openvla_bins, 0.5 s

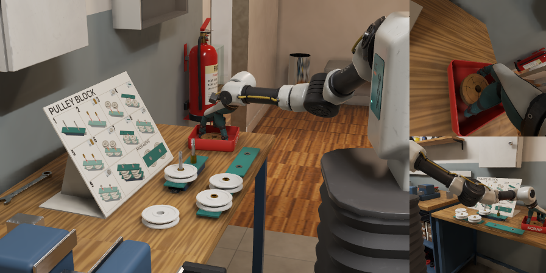R 31 5 1863, 0 94 33, -68 -24 69, 96, tips 15 -10 124, 24 103 125, 6 104 125, -10 41 64, -22 40 58. Base. Camera 1485, 0 -95 -33

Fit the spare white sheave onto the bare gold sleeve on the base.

128 96 117 128 128 128 255 128 128 128 128 128 128 128 128 128 128 127 129 128 128 129 128 128 128
